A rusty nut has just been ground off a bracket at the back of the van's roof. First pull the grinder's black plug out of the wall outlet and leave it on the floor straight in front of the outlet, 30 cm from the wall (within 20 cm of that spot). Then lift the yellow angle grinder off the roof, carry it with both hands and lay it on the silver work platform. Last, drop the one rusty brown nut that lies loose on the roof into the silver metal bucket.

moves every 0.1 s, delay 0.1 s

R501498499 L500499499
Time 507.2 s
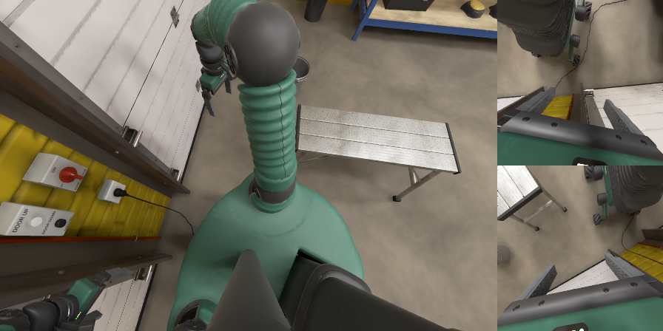C568 R475642367500600500452500412110e505539304 L400657211500600500452500412110e456536196 E438569

E510491
E535470
R500499499 E568442
E595419
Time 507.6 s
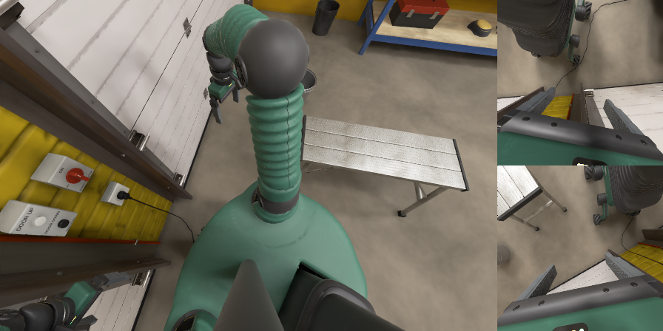C562 R492643367500600500441500419110e514541300 L398659221500600500442500419110e452538200 E445563

E605410
E595419
E566444
hold
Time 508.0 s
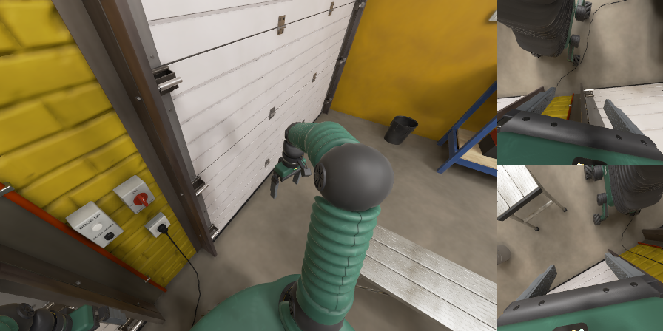C543 R543651355500600500416500446110e538548285 L402666254500600500416500446110e444545214 E467544

hold
hold
hold
hold
hold
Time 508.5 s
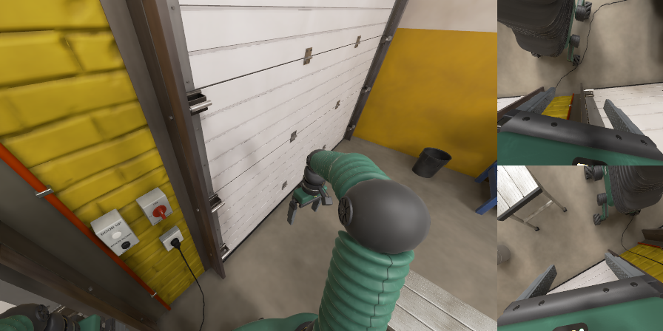C540 R553652351500600500412500453110e543550281 L404668260500600500412500453110e443547218 E471540

hold
B499501505
B496503515
B493506528
B490509541
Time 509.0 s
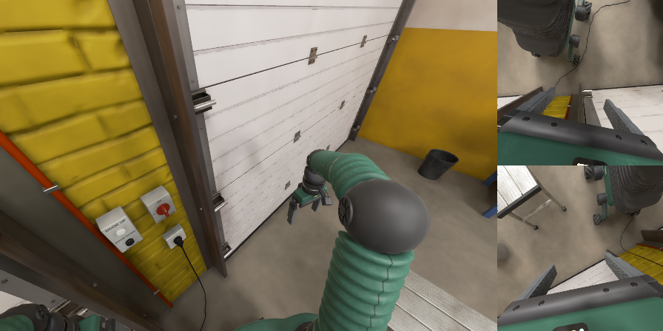C540 R552653350500600500412499453110e542550280 L404668260500600500412500453110e442546217 E471540

B487511553
L499499498 B485512562
B483513568
B482514572
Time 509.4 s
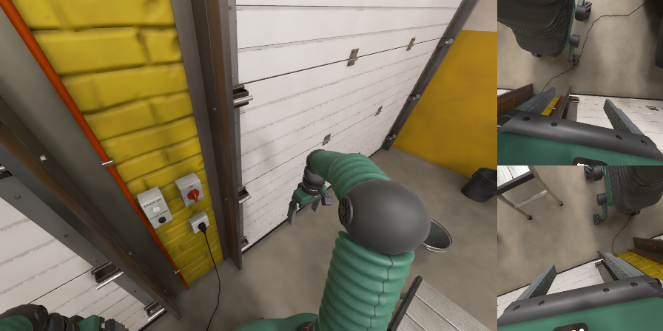C540 R553652350500600500412500453110e543550280 L404668260500600500412500453110e443546217 E471540

B482515573
B482514572
B483513568
B485512562
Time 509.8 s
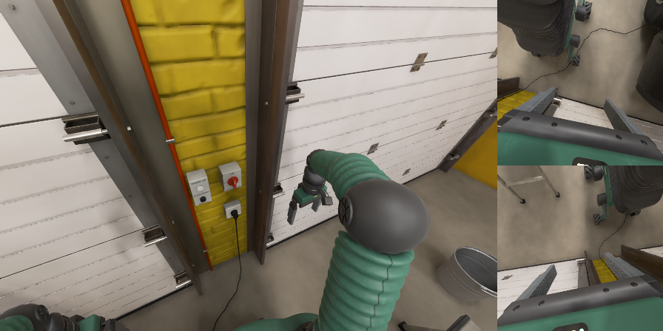C540 R553652351500600500412500453110e544550281 L405668260500600500412500453110e444546218 E471540

B487511553
L501499500 B489509542
B493506529
B497503515
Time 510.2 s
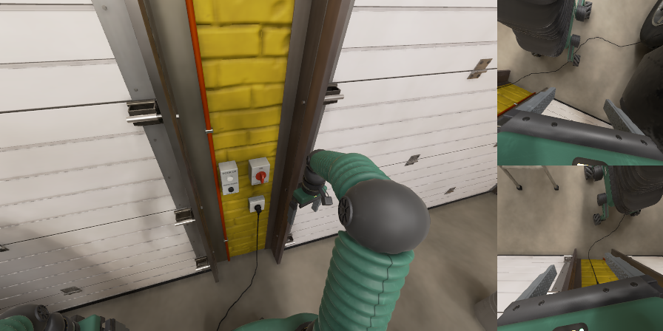C539 R553652351500600500412500453110e544550282 L405668261500600500412500453110e444547219 E471540

R502500501
hold
hold
hold
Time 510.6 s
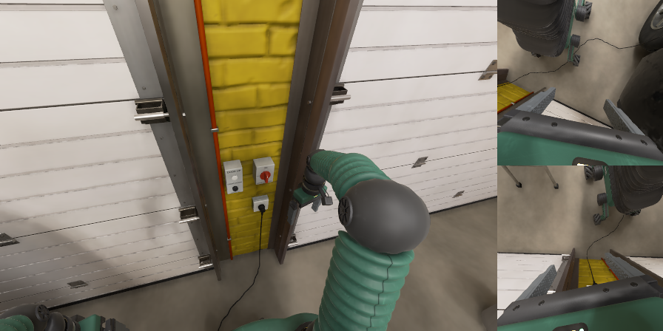C540 R553652351500600500412500453110e543550281 L405668260500600500412500453110e443547218 E471540

hold
hold
hold
R500501499 L500501499
R500505499e500507500 L500505499e500507500
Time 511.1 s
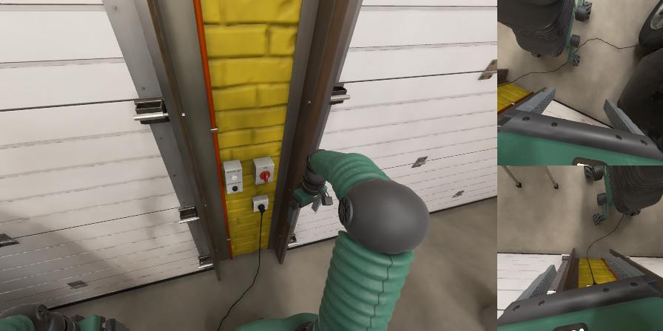C540 R553653351500600500412500453110e543550281 L404668260500600500412500453110e443547218 E471540

R500510499e500513500 L500511499e500513500
R500514499e500518500 L500515499e501518499
R500518499e500520500 L500519499e500520500
R500523499e500522502 L500523499e498522502
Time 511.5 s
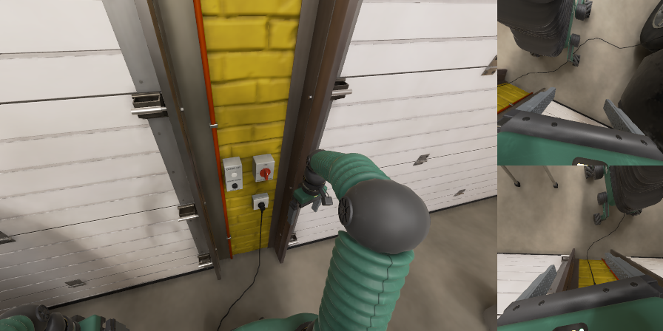C540 R553653351500600500412500453110e543550281 L404668260500600500412500453110e443547218 E471540

R500526499e500522503 L500526500e497522504
R500523499e500522502 L500523500e498522502
R500521499e500522501 L500521499e499522501
R500519499e500522500 L500520499e500521500
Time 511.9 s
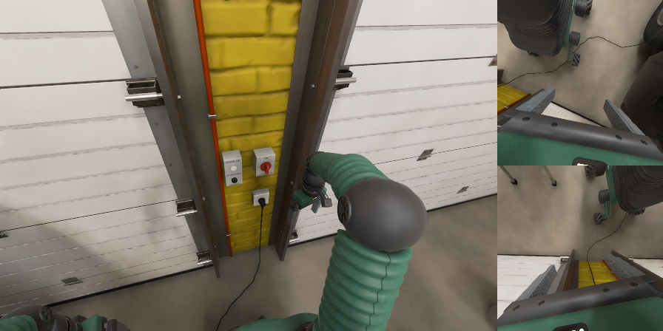C540 R553654351500600500412500453110e543550282 L404670260500600500412500453110e442547219 E471540

R500518499e500521500 L500519499e500521500
R500519500e500521500 L500520499e500521500
R500519500e500521500 L500519499e500521500
R500520499e500521501 L500520499e499521500
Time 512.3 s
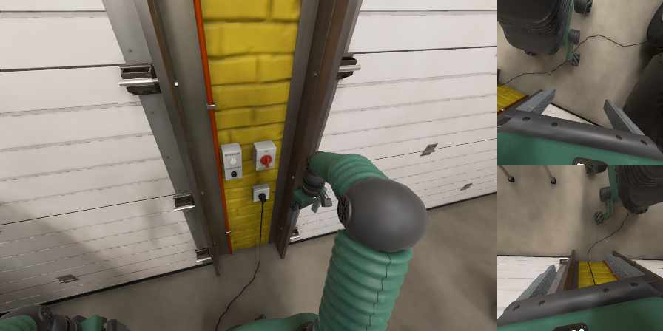C540 R553654351500600500412500453110e543549282 L404670260500600500412500453110e442546219 E471540

R500519499e500521500 L500519499e500521500
R500518499e500521500 L500519499e500521500
R500519499e500521500 L501520500e500521501
R500519499e500521500 L500520499e500521501
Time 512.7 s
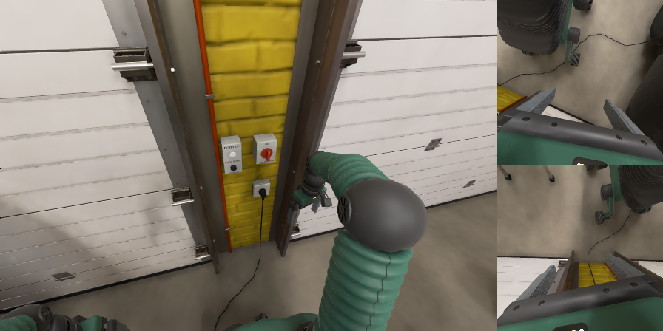C540 R553654351500600500412500453110e543549282 L404670260500600500412500453110e442546219 E471540

R500519499e500521500 L500519499e500521500
R500519500e500521500 L500519500e500521500
R500520500e500522501 L500520500e499521500
R500520499e500522500 L500521499e500522500
